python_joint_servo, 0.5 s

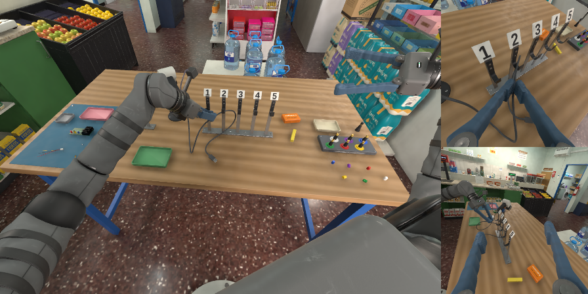R joints -1 47 61 105 -106 109 -91, 413 -538 325, 79 59 -18, 61 -73 31, 124. L joints 60 -1 -53 77 -144 82 -36, 602 -217 135, 22 -68 -70, -95 -30 0, 1. Camera 92 -32 565, 62 -27 -74, -40 -92 0
right.servo_j([-0.015, 0.819, 1.061, 1.828, -1.854, 1.896, -1.580])
right.gripper.move(0.124)
left.servo_j([1.055, -0.017, -0.928, 1.348, -2.517, 1.430, -0.633])
left.gripper.move(0.001)

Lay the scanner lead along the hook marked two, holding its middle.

left.servo_j([1.055, -0.018, -0.929, 1.347, -2.517, 1.429, -0.633])
left.gripper.move(0.017)
